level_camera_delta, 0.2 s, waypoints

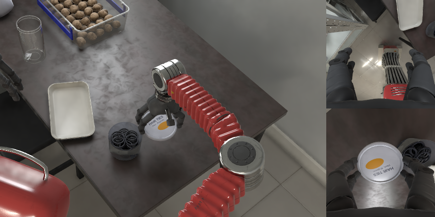R 100 1098 824, -2 100 7, -96 0 -27, 101, tips 19 -60 148, 18 57 147, -18 57 147, -18 -59 146. L -360 905 760, 0 100 0, 100 0 -9, 126, tips 18 74 147, 18 -74 147, -18 -74 147, -18 74 147. Camera 1950, 8 78 62, 99 -10 0

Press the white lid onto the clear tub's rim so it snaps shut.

R457499480505500502485t500525501i500461498m500460498r500542497 L500500500500500500500
